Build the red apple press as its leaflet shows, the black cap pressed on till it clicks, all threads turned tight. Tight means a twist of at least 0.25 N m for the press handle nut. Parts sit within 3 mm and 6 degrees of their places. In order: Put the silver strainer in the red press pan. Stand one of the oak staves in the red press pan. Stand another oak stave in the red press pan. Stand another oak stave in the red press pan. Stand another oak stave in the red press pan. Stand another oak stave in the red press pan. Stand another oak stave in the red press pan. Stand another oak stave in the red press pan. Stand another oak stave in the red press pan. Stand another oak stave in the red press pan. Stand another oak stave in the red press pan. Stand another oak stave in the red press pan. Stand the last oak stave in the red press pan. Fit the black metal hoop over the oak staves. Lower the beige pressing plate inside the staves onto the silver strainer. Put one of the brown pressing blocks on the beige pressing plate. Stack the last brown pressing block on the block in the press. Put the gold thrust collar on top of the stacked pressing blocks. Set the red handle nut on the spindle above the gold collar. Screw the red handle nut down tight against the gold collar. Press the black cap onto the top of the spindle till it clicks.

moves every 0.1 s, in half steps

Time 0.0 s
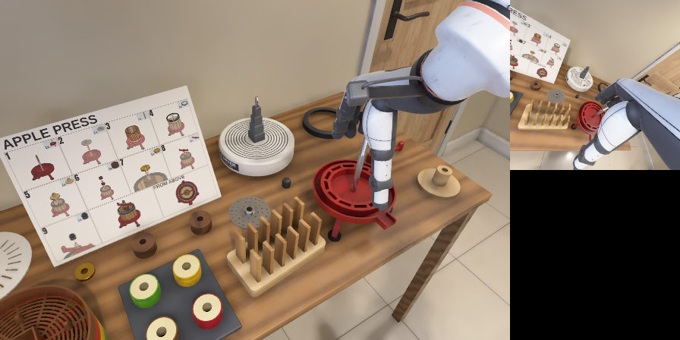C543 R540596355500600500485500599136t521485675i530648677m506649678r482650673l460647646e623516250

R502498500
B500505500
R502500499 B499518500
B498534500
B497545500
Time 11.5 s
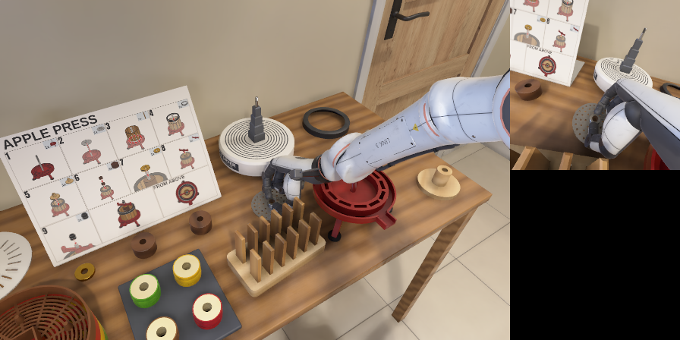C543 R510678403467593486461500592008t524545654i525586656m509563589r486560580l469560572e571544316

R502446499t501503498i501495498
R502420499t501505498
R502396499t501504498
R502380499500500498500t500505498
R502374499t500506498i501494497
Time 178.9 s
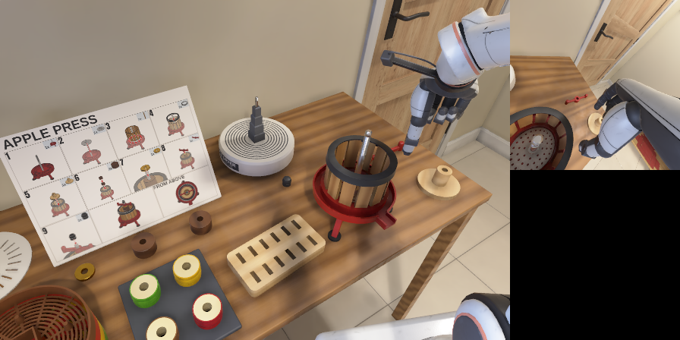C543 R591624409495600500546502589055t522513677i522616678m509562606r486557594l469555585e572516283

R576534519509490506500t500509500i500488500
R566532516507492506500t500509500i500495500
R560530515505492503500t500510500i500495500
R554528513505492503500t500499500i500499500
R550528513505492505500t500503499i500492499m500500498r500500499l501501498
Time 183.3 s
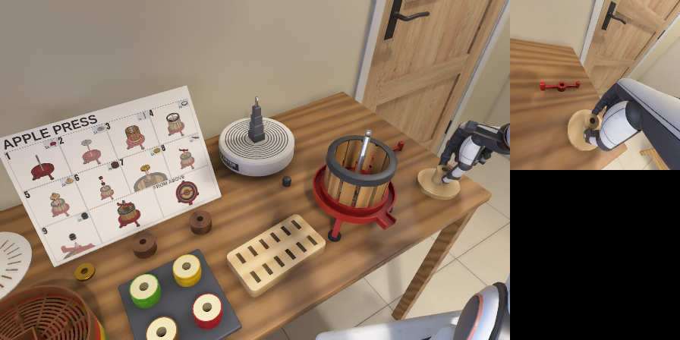C543 R627663419480598505525500597020t521536677i522593678m509561605r486557594l470556585e597528322

Rt501504499i500498499r500500499
Rt501510498i501493498m500500497r500501497l500500498
Rt501516496i501487496m500499495r500500496l501500496
Rt501518495i502483495m500500495r500500496
R500496500t501517496m500500495r500500496l501501496
R500484500m500500495r500500496l501501496
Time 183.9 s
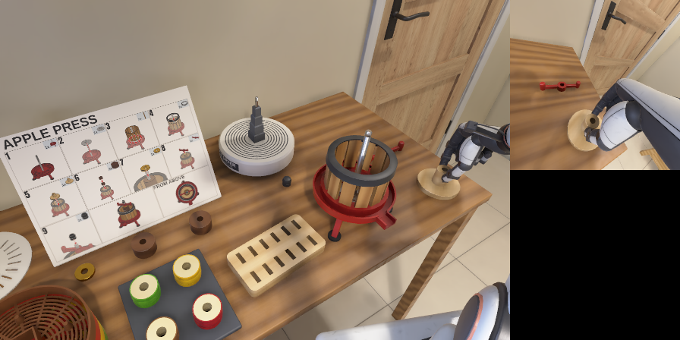C543 R627663419480598505525500597016t521540676i522592677m509562600r486557589l470556580e597528322

R499466498m500500496r500501496
R499438498m500500496r500501496l500501497
R499414498m500500496r500501496l500501497
R500392498
R499380498m500501496r499501497l500501497
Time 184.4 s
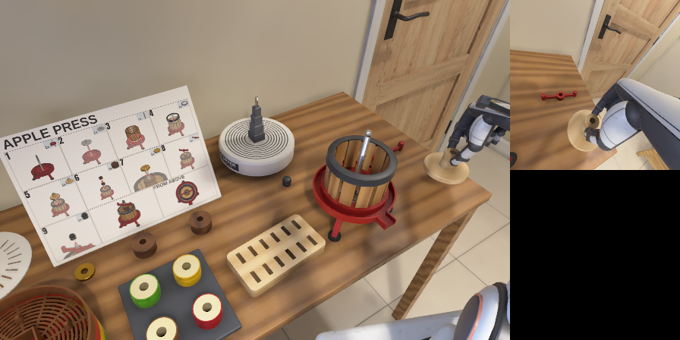C543 R627645419480598505525500597016t521539676i522592677m509561593r487558583l470558575e591522312

R497380497498496500500
R487390495498490500500m500502498r499502498l500501498
R462402488500480502500
R433410481500472502500
R412422474500468500500m500501499r500502499l500500499
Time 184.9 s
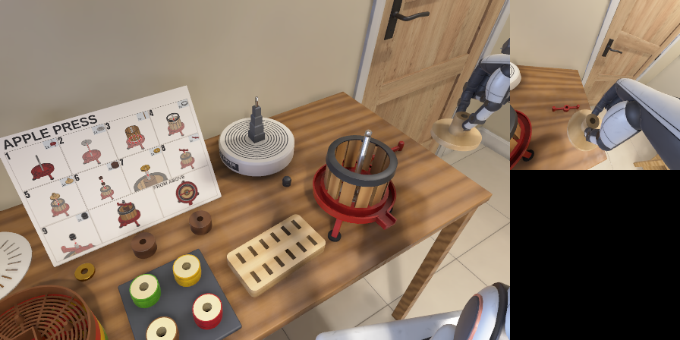C543 R619617417480598503512499599017t521540676i522592677m509564590r486560580l469559573e582517299

R398428471500464502500
R392438469498464501500
R390444471498464501500
R386448468499464504500
R383452467499464504500
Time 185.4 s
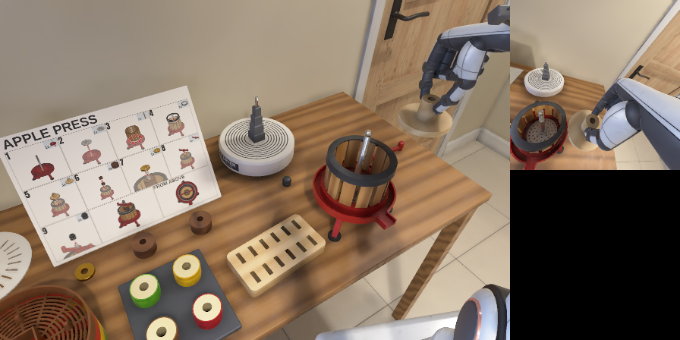C543 R590600408481598497480499598017t521540676i522592677m509564589r486561580l469559572e573516286

R384460467499464504500
R386466468499464504500
R402478472499470504500
R423492477499478504500
R452504486499486504500
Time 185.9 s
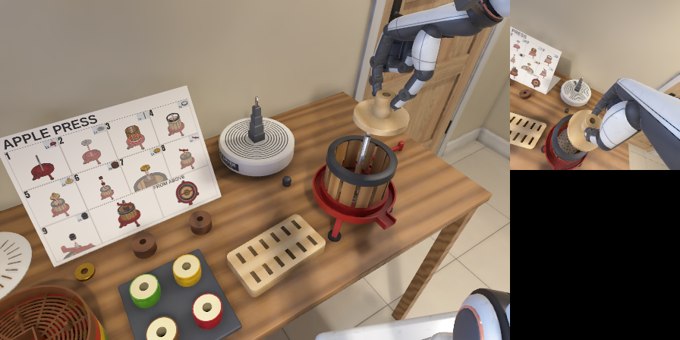C543 R563593400483598491453500588017t521540676i522592677m509564589r486561580l469559572e571516279

R481510495499492504500
R494512499
R498512500
hold
hold
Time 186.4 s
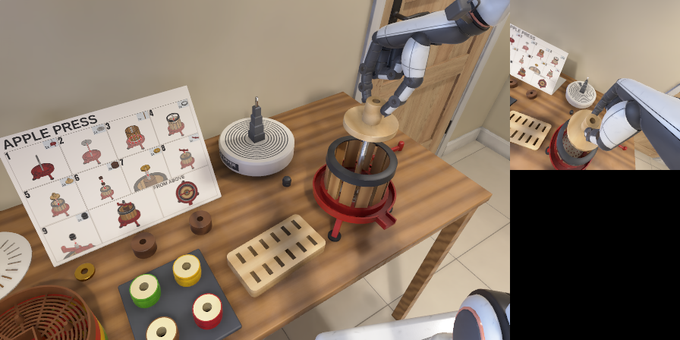C543 R560596399482598490450499587017t521540676i522592677m509564589r486561580l469559572e571516280

hold
hold
hold
R502500499
hold
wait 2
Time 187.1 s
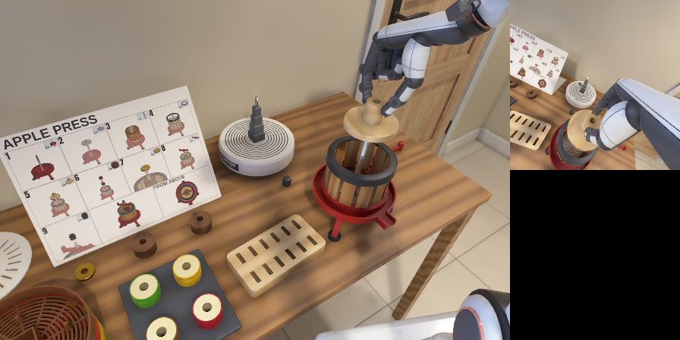C543 R560596399481598490450499587017t521540676i522592677m509564589r486561580l469559572e571516280

R504508501
R504518501
R502518500
R502514500
R502518499
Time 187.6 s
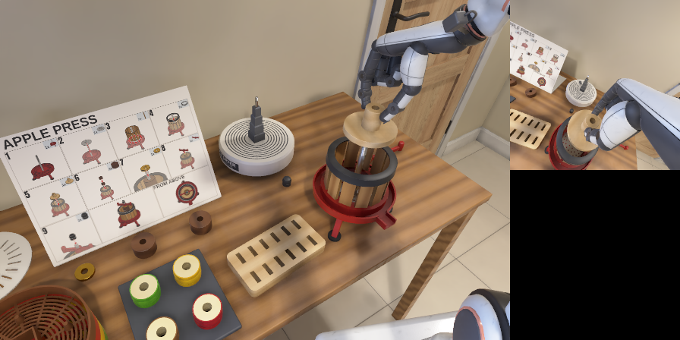C543 R560601400481598490450499587017t521540676i522592677m509564589r486561580l469559572e572516281

R500526498
R500538498
R500548500
R500556498
R500556498
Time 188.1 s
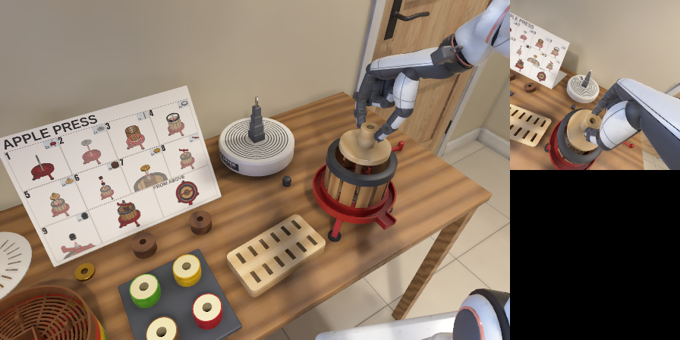C543 R560614400481598490450500587017t521540676i522592677m509564589r486561580l469559572e572516285

R502556499
R502554500
R500556500
R500558498
R500556498
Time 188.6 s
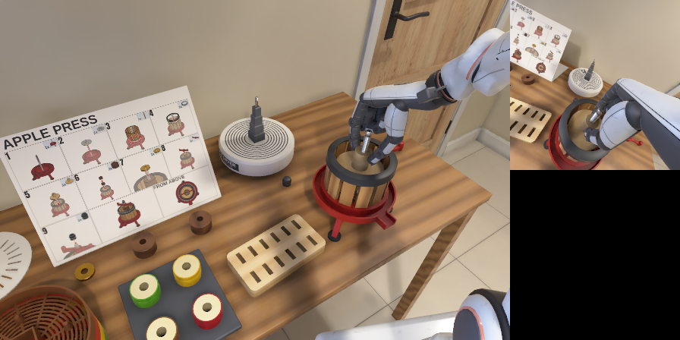C543 R560630400481598490450500587017t521540676i522592677m509564589r486561580l469559572e574516292

R500552498
R500544500
R500532500
R500514498
hold
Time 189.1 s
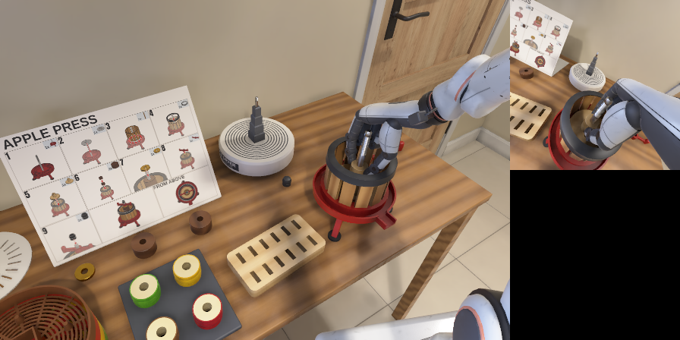C543 R560639400482598490450500587017t521539676i522592677m509564589r486561580l469559572e575517298

hold
hold
Rt500513497i502487497
Rt500504499i501496499
Rt500499500i500501500
Ri500501500
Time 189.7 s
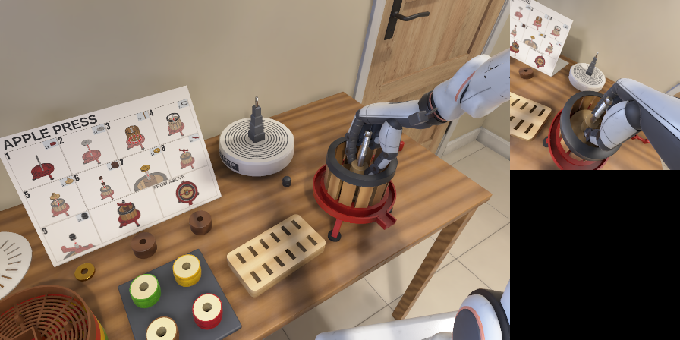C543 R560639400482598490450499587019t521538676i522593678m509564589r486561580l469559572e575517298

Rt501498500i500501500
Rt500498500i500502500
R500500498i500503500m500498507r500497504l501498505
Rt500498500i500503500m500497510r500498504
R500496500m500497511r500497509l501497508
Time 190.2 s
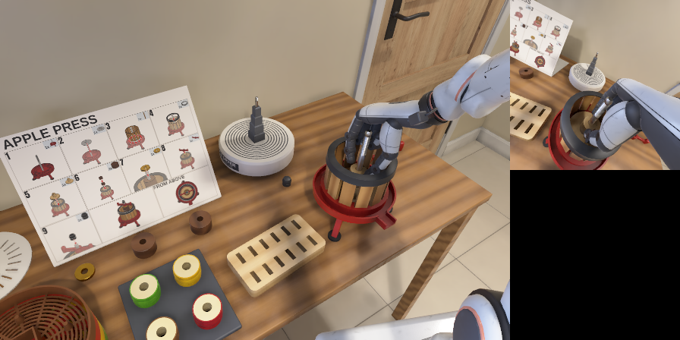C543 R560639400482598490450499587022t521536676i522597678m509562595r486559583l469557576e575517298

R500480500m500497506r500499506l500499505
R500460498i499501500m500499504l500500504
R500446498m500500503r500500503l501500502
R500436498r500499504l501500502
R500418498m499501502r500500503l501500502
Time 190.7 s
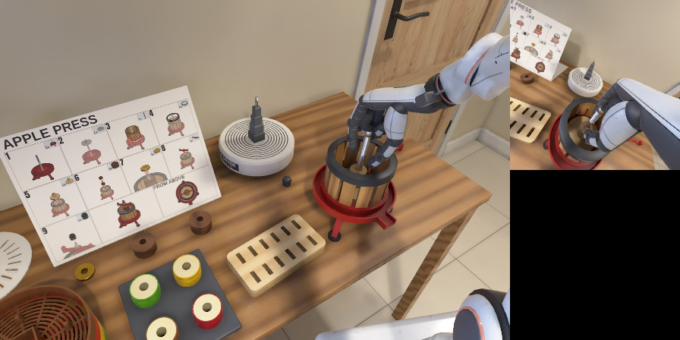C543 R560628400482598491451499587023t521535676i521599678m509560603r486557591l469556582e574516291

R502402500m499501502r500500503l500500502
R502406499m500502502
R500420498i500499500l501499501
R500456500m500501501
R500484500
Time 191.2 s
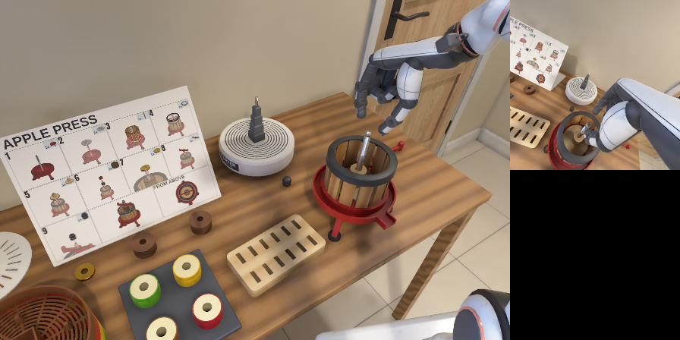C543 R560607400482598491451499587024t521535676i521599678m509562605r486557594l470555584e572516282

hold
hold
R472514497500496500500t500496500i500503500
R442528494500490498500t500490500i500509500
R416542489500486498500t500489500i500510500
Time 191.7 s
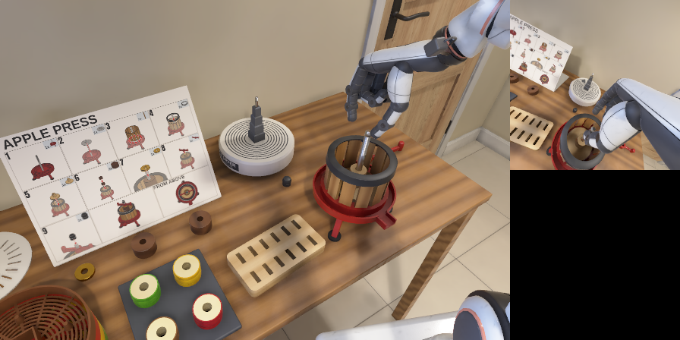C543 R554610399483598490447500585029t521531676i522602678m509562605r486557594l470555584e572516283

R402548486500484500500
R395550484500484500500
R391554483502484500500
R391554483502484500500
R393552484501484502500
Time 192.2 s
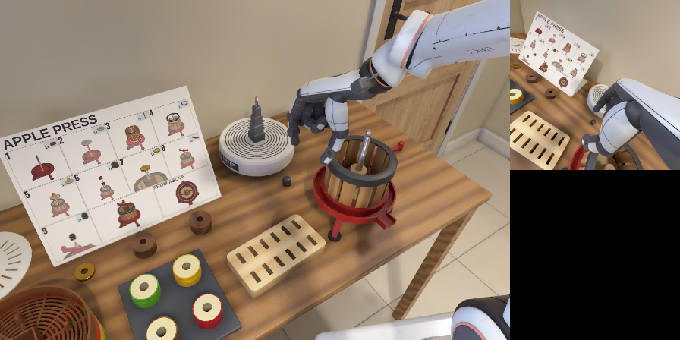C543 R526624395487598486435502576040t521523676i521609678m509562605r486557594l470555584e572516290

R395552484503484503500
R395554484503484503500
R393556484501484502500
R394556486501484502500
R394556486503482503500
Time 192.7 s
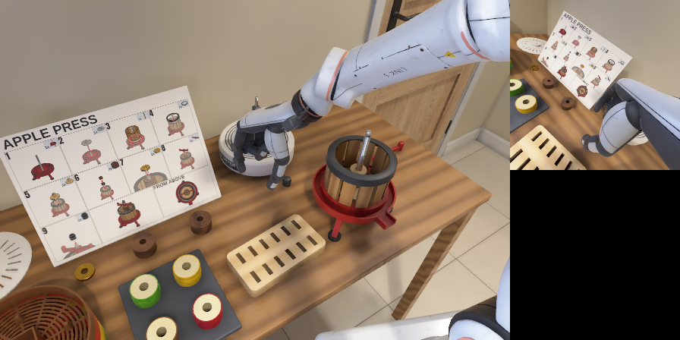C543 R497639391489598485423502564040t521523676i521609678m509562605r486557594l470555584e565518304

R395558484503482503500
R397558485501484502500
R402558486501486502500
R422552489503488503500
R441544489503490503500
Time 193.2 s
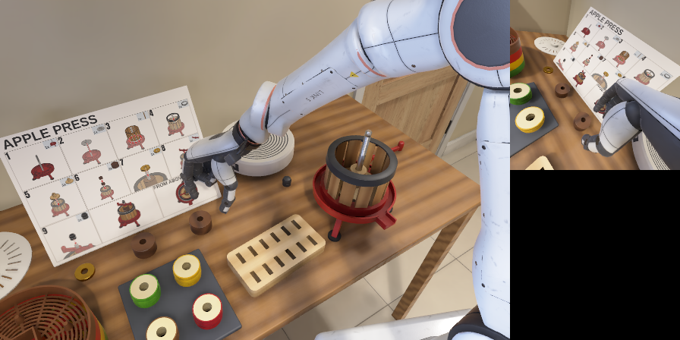C543 R470656388493598484414502552040t521523676i521609678m509562605r486557594l470555585e550526319

R467528494
R488518499501498504500
R500512500
R502508499
R500502498
